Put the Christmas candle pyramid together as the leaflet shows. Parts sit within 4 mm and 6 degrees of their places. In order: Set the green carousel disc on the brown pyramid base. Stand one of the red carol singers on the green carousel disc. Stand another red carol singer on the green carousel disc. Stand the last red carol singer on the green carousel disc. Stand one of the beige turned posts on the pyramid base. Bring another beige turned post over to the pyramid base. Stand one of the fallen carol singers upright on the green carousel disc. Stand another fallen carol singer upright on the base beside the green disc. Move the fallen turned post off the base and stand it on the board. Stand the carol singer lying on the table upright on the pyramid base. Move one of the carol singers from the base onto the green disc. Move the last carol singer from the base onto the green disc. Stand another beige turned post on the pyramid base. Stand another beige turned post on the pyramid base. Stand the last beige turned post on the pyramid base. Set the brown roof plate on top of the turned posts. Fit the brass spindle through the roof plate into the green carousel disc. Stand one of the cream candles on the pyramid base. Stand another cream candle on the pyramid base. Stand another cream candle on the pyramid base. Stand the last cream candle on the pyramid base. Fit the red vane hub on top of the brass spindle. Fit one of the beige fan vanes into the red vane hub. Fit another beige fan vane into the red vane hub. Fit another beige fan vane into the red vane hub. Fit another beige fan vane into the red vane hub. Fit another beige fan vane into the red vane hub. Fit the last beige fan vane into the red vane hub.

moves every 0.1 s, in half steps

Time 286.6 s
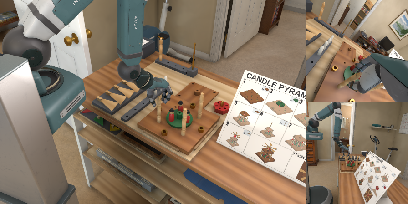C539 R506678468506600504586493550030t515524624i523568625m506569626e479540448

Rt500501500
Rt500501500
hold
hold
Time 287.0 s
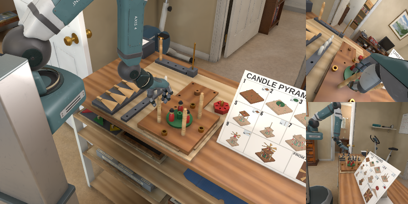C539 R506678468506600504586493550029t515525624i523568625m506569626e479540448

R500486500
R500468500
R500448500
R499434504500498500500
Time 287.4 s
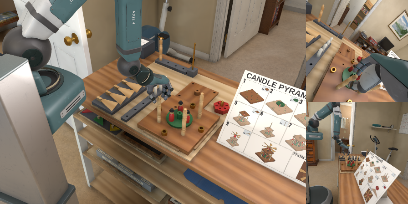C539 R506673468506600504586493550028t515525624i523568625m506569626e476534446

R501432523501494499500
R503440547501490499500
R507454578501484499500
R509468599501480499500
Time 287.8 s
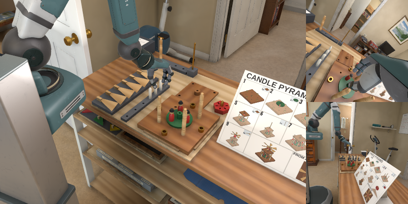C539 R507660476507600505583492556028t515525624i523568625m506569626e465524444

R509480610501478499500
R508486614501480499500
R505490614503480497500
R505490614503482497500
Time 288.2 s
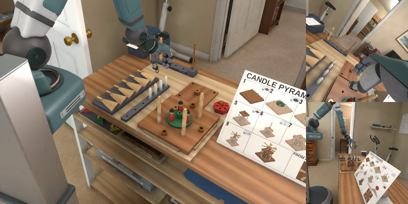C539 R509657499507600506573490567028t515525624i523568625m506569626e461526451

R502494615503484497500
R502496615504484498500
R502498615504486498500
R502498615504486498500
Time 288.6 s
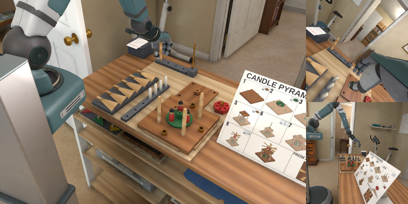C539 R510656522507599509565488575028t515525624i523568625m506569626e460531460

R501502613504486496500
R501504613504486496500
R501504613504488498500
R501506613504490498500
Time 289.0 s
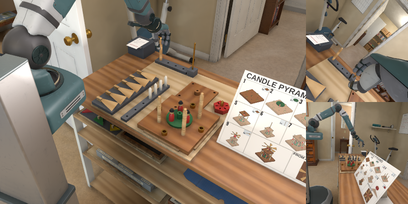C539 R510657546508599511558486581028t515525624i523568625m506569626e460540469

R500508610506490497500
R500510610506490497500
R502512612506490497500
R502516612506492497500
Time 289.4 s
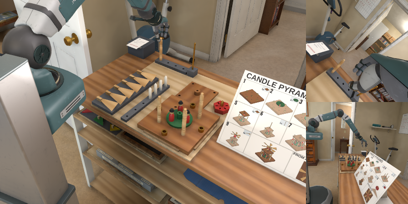C539 R511658569509599514551483584028t515525624i523568625m506569626e460553479

R502522609506492497500
R502528603504492498500
R503540588503494497500
R502552565504496498500
